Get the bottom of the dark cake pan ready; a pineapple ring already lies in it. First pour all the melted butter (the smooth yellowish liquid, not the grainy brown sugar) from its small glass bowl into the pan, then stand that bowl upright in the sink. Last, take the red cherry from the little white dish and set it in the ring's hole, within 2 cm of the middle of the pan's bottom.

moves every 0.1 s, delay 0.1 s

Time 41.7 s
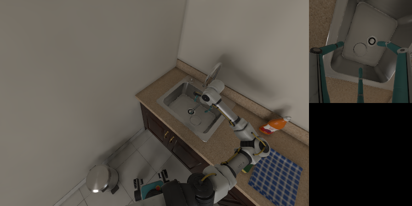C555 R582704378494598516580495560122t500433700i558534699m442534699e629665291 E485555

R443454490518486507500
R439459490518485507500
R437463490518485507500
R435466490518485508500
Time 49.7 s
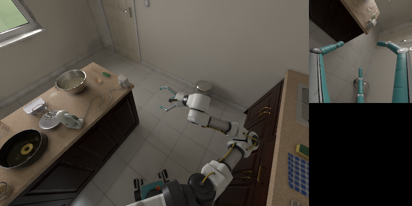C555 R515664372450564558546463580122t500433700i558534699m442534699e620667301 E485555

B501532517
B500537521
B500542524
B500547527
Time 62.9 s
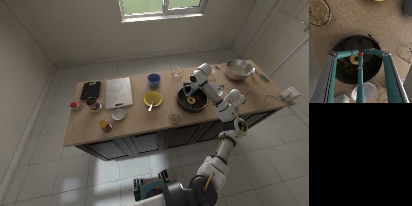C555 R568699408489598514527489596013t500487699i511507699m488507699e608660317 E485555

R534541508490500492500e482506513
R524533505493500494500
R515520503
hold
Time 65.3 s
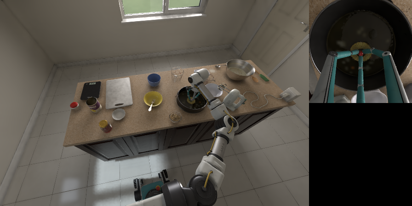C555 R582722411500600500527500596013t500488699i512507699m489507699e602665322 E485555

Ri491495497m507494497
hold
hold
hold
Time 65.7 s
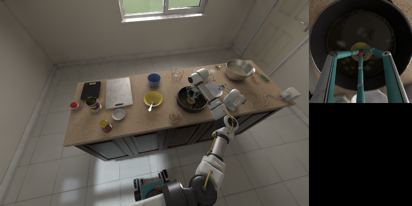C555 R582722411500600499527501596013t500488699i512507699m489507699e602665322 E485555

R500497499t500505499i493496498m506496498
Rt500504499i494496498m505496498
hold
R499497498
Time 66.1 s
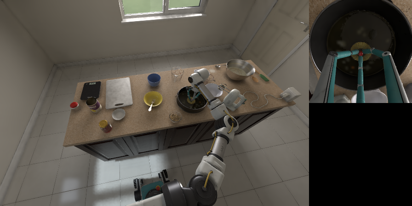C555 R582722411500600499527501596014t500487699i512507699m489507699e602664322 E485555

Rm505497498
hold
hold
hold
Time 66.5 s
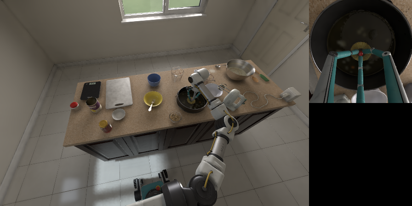C555 R582721411500600500527500596014t500487699i512507699m488507699e602664321 E485555

hold
Rt500503499i496498499m503498499
Rt500501500i499499500m501499500
Rt500499500i501500500m499500500
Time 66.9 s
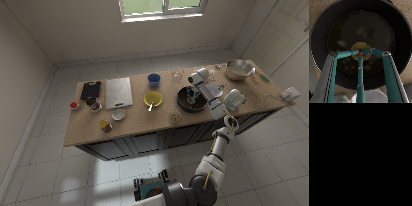C555 R582721411500600500527500596014t500487699i512507699m488507699e602664321 E485555

Rt500498500i501501500m499501500
Rt500498500i502501500m498501500
Rt500498500i502501500m498501500
Rt500494500i504502500m496502500
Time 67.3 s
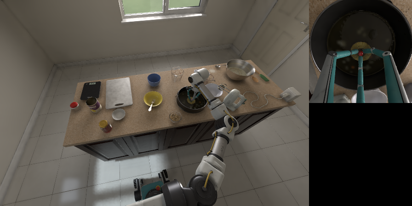C555 R582721411500600500527500596018t500485700i514508700m487508699e602664321 E485555

hold
Rm497502500
Ri501501500
hold
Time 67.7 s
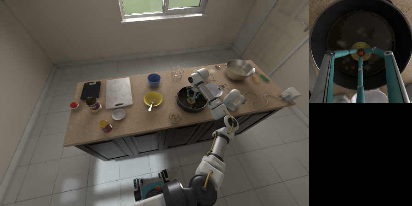C555 R582721411500600500527500596028t500479700i517510700m483510699e602664321 E485555

hold
R499488499t500497500i503502500m497502500
R499476499t500491500i508505500m492505500
R499458499t500486500i512507500m488507500
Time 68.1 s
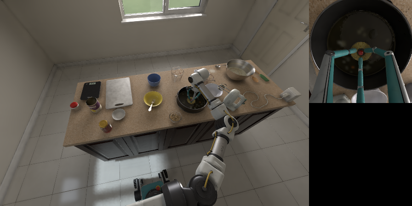C555 R582721411500600499527500596029t500479700i518510700m482511699e602664321 E485555

R499445498501500500500t500484500i514508500m486508500
R501436496504500500500t500484500i515508500m485508500
R502435493509500500500t500484500i515509500m485508500
R505445490515500500500t500486500i513507500m487507500e527486480
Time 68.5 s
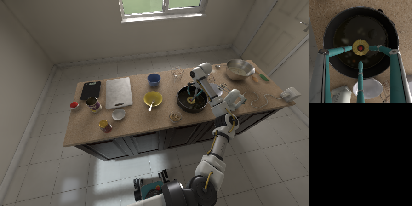C555 R582709411500600500527500596064t500461700i533519700m467519699e600659322 E485555

R508457487520500501500
R509469486523500501500
R509475485524500502500i501501500
R508478485524500502500
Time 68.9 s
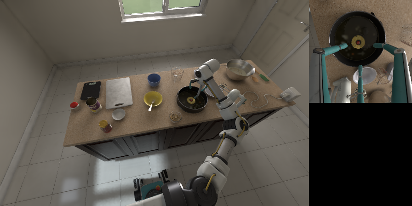C555 R584692409500598519527482594098t500444700i548527700m452527700e611656314 E485555

R508478485524500502500
R508478485525500502500
R508479486525500502500
R508480486524499502500
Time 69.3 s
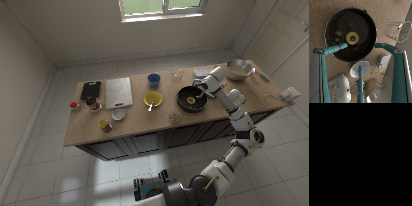C555 R587686408499591541528461588098t500444700i548528700m452527700e624658299 E485555

R507481487522499501500
R506484489518499501500
R503488491514499501500
R502492494509500501500
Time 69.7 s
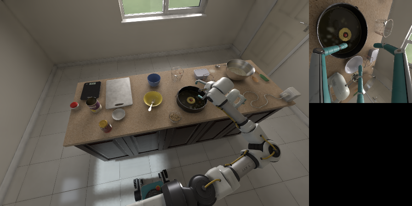C555 R590678405497576565528439574098t500444700i548528700m452527700e633657284 E485555

R500495497
hold
hold
hold
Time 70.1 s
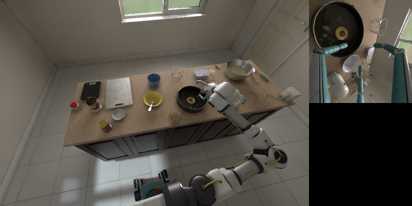C555 R590676405497571570529433569098t500444700i548528700m452527700e635656279 E485555

hold
hold
hold
hold
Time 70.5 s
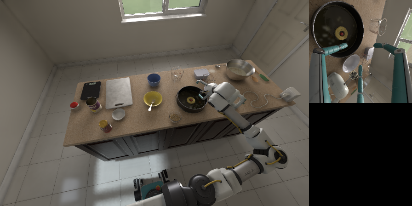C555 R590676405497571570529433569098t500444700i548528700m452527700e635656279 E485555

hold
hold
hold
hold
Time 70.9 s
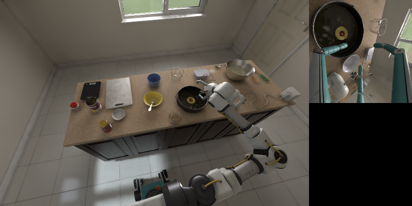C555 R590676405497571570529433569098t500444700i548528700m452527700e635656279 E485555

hold
hold
hold
hold
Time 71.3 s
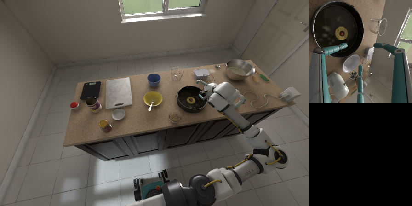C555 R590676405497571570529433569098t500444700i548528700m452527700e635656279 E485555

hold
hold
hold
hold
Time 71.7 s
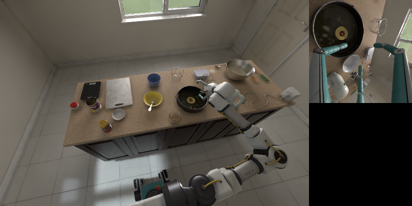C555 R590676405497571570529433569098t500444700i548528700m452527700e635656279 E485555

done
